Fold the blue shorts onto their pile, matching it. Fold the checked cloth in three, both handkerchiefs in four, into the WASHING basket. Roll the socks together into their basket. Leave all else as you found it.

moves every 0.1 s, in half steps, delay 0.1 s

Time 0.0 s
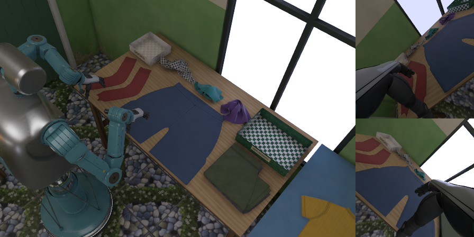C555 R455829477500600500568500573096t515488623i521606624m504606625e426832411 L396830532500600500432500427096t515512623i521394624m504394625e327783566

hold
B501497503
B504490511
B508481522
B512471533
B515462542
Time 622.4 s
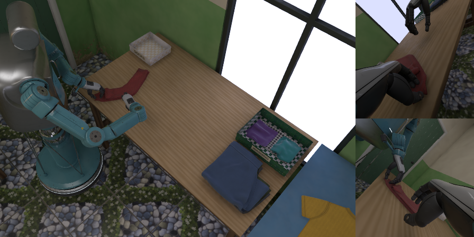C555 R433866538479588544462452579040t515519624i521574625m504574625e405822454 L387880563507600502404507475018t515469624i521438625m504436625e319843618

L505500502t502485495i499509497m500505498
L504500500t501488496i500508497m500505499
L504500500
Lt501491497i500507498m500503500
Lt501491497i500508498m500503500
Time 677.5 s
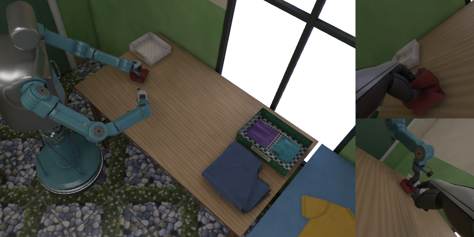C555 R455866546497590544494456590000t533578594i529610622m506540564e408820460 L446875606503600508467508406009t516463623i520439624m504438624e367821603

Lt502484494i500511497
Lm500505498
Lt502483494
hold
Li499511496m500506498
hold
Lt502482493
Li500512496
hold
L500498500
L502492499496500502500
L502486499491500504500
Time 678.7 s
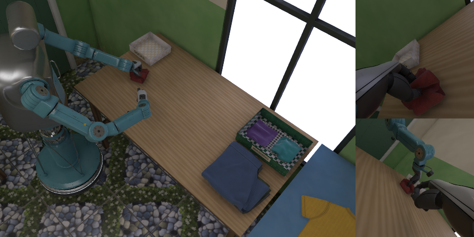C555 R455866546497590544494456590000t533578594i529610622m506540564e408820460 L446874605503600507467508406009t516463623i521440625m504439624e367821603

L502480499487500506500
L499478498483500506500
L499480498479500507500
L500482500477500508500
L500486500476502509500
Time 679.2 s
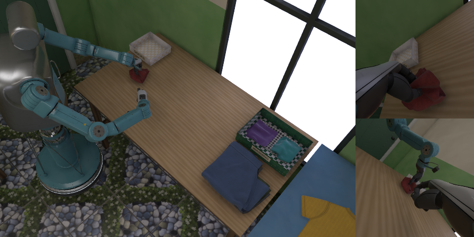C555 R455866546497590544494456590000t533578594i529610622m506540564e408820460 L446869604498600492467492406009t516463624i521440625m504440624e368818606

L499490498474502510500
L499494498474502510500
L499496498474502510500
L500498500476502509500
L501502502477502508500
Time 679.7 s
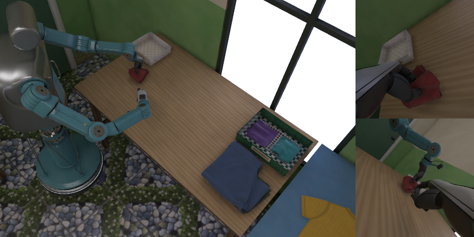C555 R455866546497590544494456590000t533578594i529610622m506540564e408820460 L445867603490595472467470410009t516463624i521441625m504440624e370816607

L502508504479502507500
L502512504481502507500
L501516502483502506500
L501518502485500505500
L501516502489500505500
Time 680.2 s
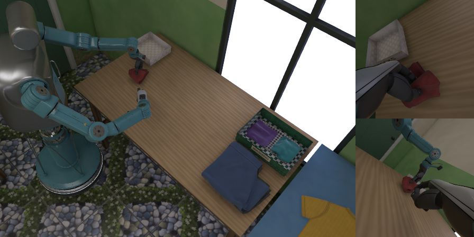C555 R455866546497590544494456590000t533578594i529610622m506540564e408820460 L445870603482587454468450419008t516464624i521441625m504440624e373811607

L501512502493500503500
hold
hold
hold
hold
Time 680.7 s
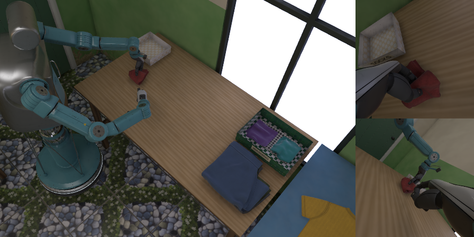C555 R455866546497590544494456590000t533578594i529610622m506540564e408820460 L446872603481584450469446422008t516464624i521441624m504440624e374809606

L499502498498500501500
L499504498
L498506496498500501500
L498508496496500502500
L497510495
L498508496496500502500
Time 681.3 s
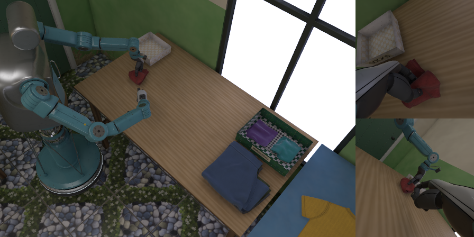C555 R455866546497590544494456590000t533578594i529610622m506540564e408820460 L445873603480583448470444422008t516464624i521441624m504440624e374809606

L497508497
L499504498
hold
hold
L500500500505500497500
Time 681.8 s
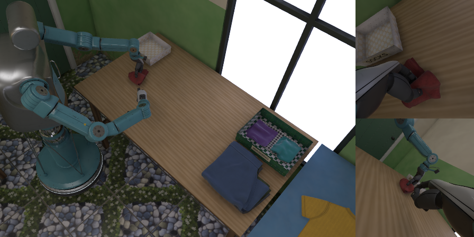C555 R455866546497590544494456590000t533578594i529610622m506540564e408820460 L445874602479582447470443423008t516464624i521441624m504440624e375809605

L500500500511500495500t501483494i499509497
L499500503515500493500t501487496i499507498m500503500
L500502504516500492500t500488496i499506498
L502500504515500495500t500492498i500504499m500501500
L502500504515500495500t500499499i500501500m500499500
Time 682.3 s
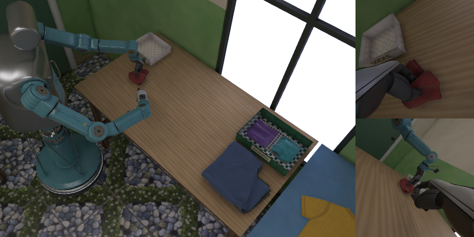C555 R455866546497590544494456590000t533578594i529610622m506540564e408820460 L445875603484589457468454417009t516464624i521440625m504440625e371814606

L502498504515500493500t500507500i500495500m500495500
L502500504515500493500t499505500i500498500m500498500
L503500505515500495500t499508500i500493500m501494500
L503498505515500495500i500496500m500498500
L503498505513500494500t500507500i500495500m500496500
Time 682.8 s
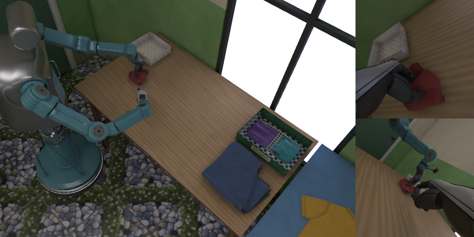C555 R455866546497590544494456590000t533578594i529610622m506540564e408820460 L446875604488594468466466412020t515471624i521436625m504436625e370816606

L503498507513500494500t500503500i500498500
L502500508514500496500i500497500m500497500
L503498507514500496500t500501500i500497500m500497500
L504498509513500494500m500497500
L504498509513500494500
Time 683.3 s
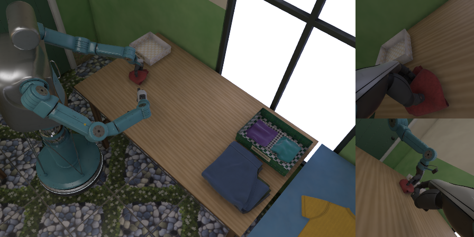C555 R455866546497590544494456590000t533578594i529610622m506540564e408820460 L447874607493598482465480409032t515477624i521430625m504430625e369818606

hold
L501498502504502498500
hold
L500500500500500500500
hold
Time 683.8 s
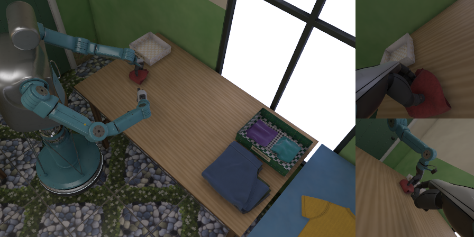C555 R455866546497590544494456590000t533578594i529610622m506540564e408820460 L447874608495599487463486408034t515477624i521429625m504429625e368818606

hold
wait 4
L502500504502500499500t501503500i500497500m500497500
L502498510
L502494510504500498500t500505500i500495500m500495500
L503492507t500503500i500498500m500498500
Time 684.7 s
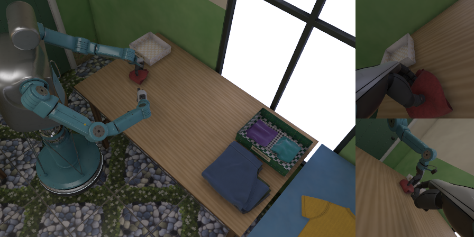C555 R455866546497590544494456590000t533578594i529610622m506540564e408820460 L448874609495599487464487408039t515480624i521426625m504426625e368818606

L502492504504500498500t500506500i500495500m500495500
L501490502504500498500t500502500i500498500m500498500
L500488500506500499500t500506500i500494500m500494500e502496508
L498484496510500498500t500502500i500498500m500498500e499498507
L497478495513502494500t500507500i500494500m500494500
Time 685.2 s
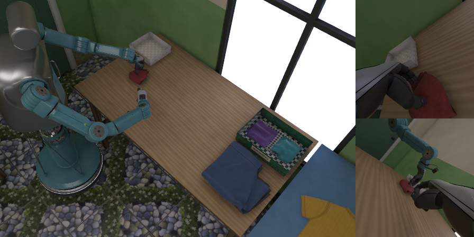C555 R455867546497590544494456590000t533578594i529610622m506540564e408820460 L448870610497600493463493407052t515486624i521420625m504420625e368818608

L496476491515502493500t500502500i500498500m500498500
L494476487517502494500t500507500i500494500m500494500
L495478485517502494500t500502500i500498500m500498500
L493482481516502492500t500505500i500495500m500495500
L491486476516504492500t500502500i500498500m500498500
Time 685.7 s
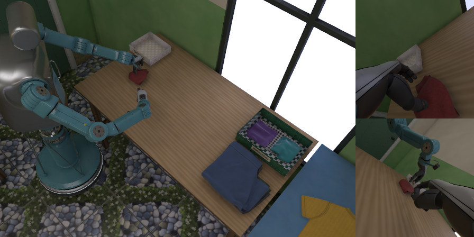C555 R455866546497590544494456590000t533578594i529610622m506540564e408820460 L447864607504600508462509408063t515492624i521415625m504414625e367820608

L488490470517504494500t500504500i500496500m500496500
L488492468515504495500
L490496478
Li500499500
L500500500500500500500
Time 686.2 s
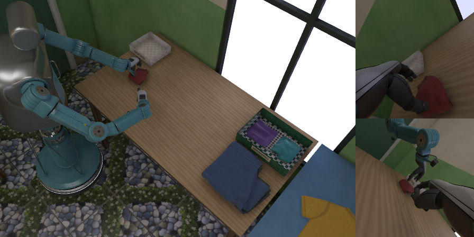C555 R455866546497590544494456590000t533578594i529610622m506540564e408820460 L444862602508598518460520411070t515496624i521411625m504411625e366822606

hold
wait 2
L498506496502500499500t500501500i500499500m500499500
L498512492505500497500t500503500i500498500m500497500
L497518488509500496500i500498500
L496520486511498495500i500498500
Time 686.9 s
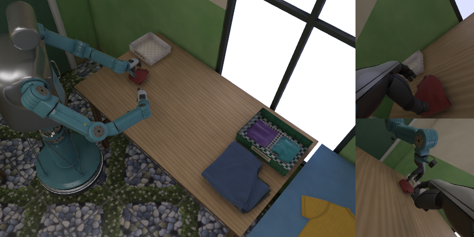C555 R455866546497590544494456590000t533578594i529610622m506540564e408820460 L444864601509597521460523411073t515497624i521409625m504409625e366822605

L495524485511498495500t501502500i500497500m501498500
L496526486513498494500i500498500
L498526492511498495500
L498524496
L500524500502500499500e500498496
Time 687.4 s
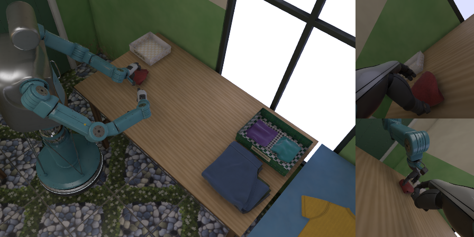C555 R455866546497590544494456590000t533578594i529610622m506540564e408820460 L444870598513594530463533413078t515499624i521407625m504407625e365824599

L500524500502500499500t500499500i500501500e504496498
L500520500502500499500m500501500e504496498
L500518500m499500500e503496497
L501514502m500501500e504494498
L500512500e504496500
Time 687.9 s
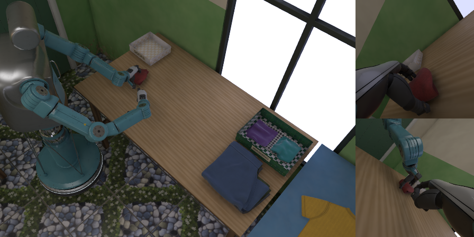C555 R455866546497590544494456590000t533578594i529610622m506540564e408820460 L444876598514594532463534414077t515499624i521407625m504407625e366824598

L501506502502500499500e503498501
hold
L501502502500500500500
hold
Lt500498500i500502500m500502500
